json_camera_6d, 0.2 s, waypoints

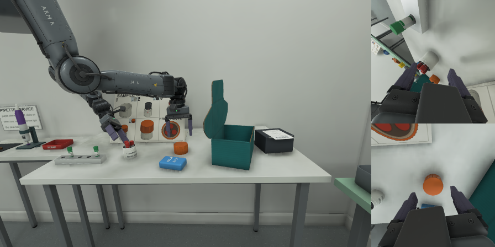R -26 44 782, 7 96 26, 100 -7 2, 86. L -308 72 821, 59 74 -32, 20 26 95, 80. Base. Camera 330, -6 -97 -25
{"right": {"position": [-0.026, 0.044, 0.782], "rotation": [-0.035, -0.254, 0.967, 0.997, -0.073, 0.017], "gripper": 0.086}, "left": {"position": [-0.308, 0.072, 0.821], "rotation": [-0.781, 0.625, -0.007, 0.198, 0.258, 0.946], "gripper": 0.080}, "base": [0.000, 0.000, 0.000]}

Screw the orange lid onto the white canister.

{"right": {"position": [-0.026, 0.044, 0.782], "rotation": [-0.035, -0.254, 0.967, 0.997, -0.073, 0.017], "gripper": 0.086}, "left": {"position": [-0.301, 0.078, 0.817], "rotation": [-0.609, 0.764, 0.211, 0.451, 0.116, 0.885], "gripper": 0.080}, "base": [0.000, 0.000, 0.000]}
